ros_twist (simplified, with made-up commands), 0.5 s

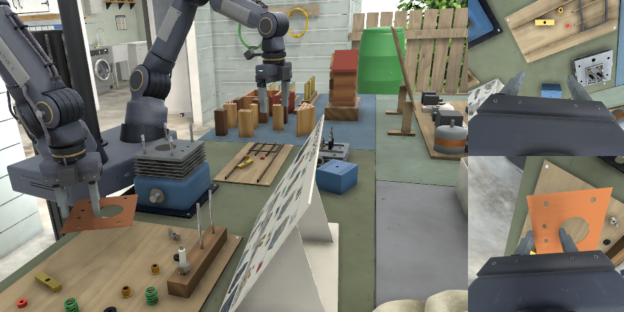R 277 -323 93, -2 1 -100, 80 60 -1, 53. L 505 221 215, 0 -1 -100, 29 96 0, 89. Base. Camera 926 -806 462, -45 82 -34, 88 47 -5

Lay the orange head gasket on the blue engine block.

right_twist: {linear: {x: 0.007, y: 0.032, z: 0.090}, angular: {x: 0.01, y: 0.01, z: 0.65}}
right_gripper: {position: 0.050}
left_twist: {linear: {x: 0.000, y: 0.000, z: 0.000}, angular: {x: 0.00, y: 0.00, z: 0.00}}
left_gripper: {position: 0.089}
cmd_vel: {linear: {x: 0.000, y: 0.000}, angular: {z: 0.000}}
